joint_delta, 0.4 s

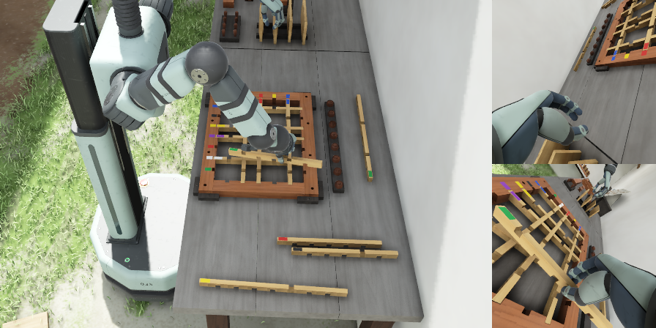R joints 138 13 -10 110 -37 -18 -78, 474 -176 90, 9 -2 -100, 25 97 1, 7, tips 12 30 104, 19 50 105, 5 50 105, -8 36 47. L joints 155 89 42 110 68 -9 -91, 437 397 152, 0 0 -100, -90 43 0, 17, tips 12 -25 104, 20 -54 105, 6 -54 105, -8 -34 56. Torso joints 636. Base. Camera 397 -1126 1160, -2 65 -76, 100 4 1

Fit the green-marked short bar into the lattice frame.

R513496462544453426351493t501512496i500493498m500494497r500500500 L500499500500499500500501t500500500i500501501m500500500r500500500 B500500500
